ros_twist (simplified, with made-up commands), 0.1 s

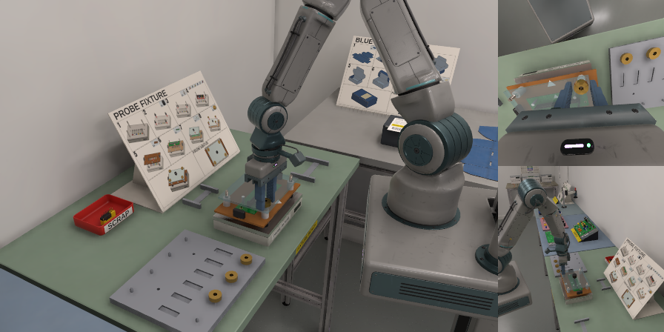R 409 7 112, 0 0 -100, 34 94 0, 34. Base. Camera 204 920 725, 23 -84 -48, -97 -26 0

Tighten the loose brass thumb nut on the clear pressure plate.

twist: {linear: {x: 0.000, y: 0.000, z: 0.000}, angular: {x: -0.02, y: 0.02, z: 0.96}}
gripper: {position: 0.034}
cmd_vel: {linear: {x: 0.000, y: 0.000}, angular: {z: 0.00}}
